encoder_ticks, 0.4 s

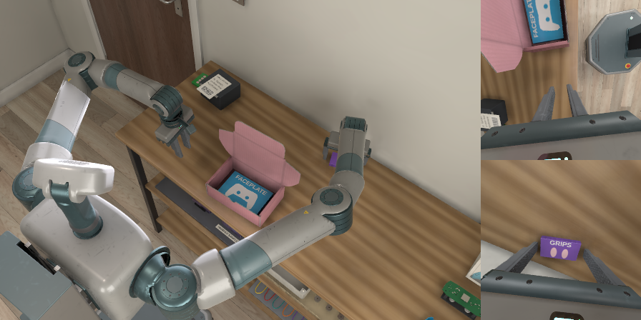R joints 93 29 -107 53 -80 65 6, 846 -308 17, 24 7 -97, -28 96 0, 118. L joints 93 34 -80 125 93 -99 2, 495 120 136, 11 0 -99, -99 -1 -11, 31. Torso joints 601. Base. Camera -145 -584 1362, 47 35 -81, 58 -81 -1
3104,2382,835,2649,1135,2783,2118,118,3107,2437,1140,3476,3101,927,2067,31,601,0,0,2048

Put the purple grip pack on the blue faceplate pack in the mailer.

3104,2381,836,2647,1136,2784,2117,108,3107,2437,1140,3476,3101,927,2067,31,601,0,0,2048
